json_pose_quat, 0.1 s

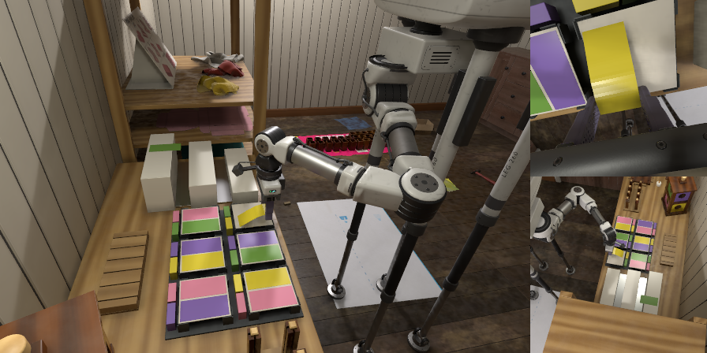R 593 98 69, 0 0 -100, 1 -100 0, 50. Base. Camera 753 798 659, -18 -82 -55, -98 19 4
{"arm": {"position": [0.593, 0.098, 0.069], "rotation": [0.000, 1.000, 0.005, 0.002], "gripper": 0.050}, "base": [0.000, 0.000, 0.000]}

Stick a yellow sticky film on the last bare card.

{"arm": {"position": [0.592, 0.099, 0.050], "rotation": [-0.001, 1.000, 0.006, 0.003], "gripper": 0.045}}
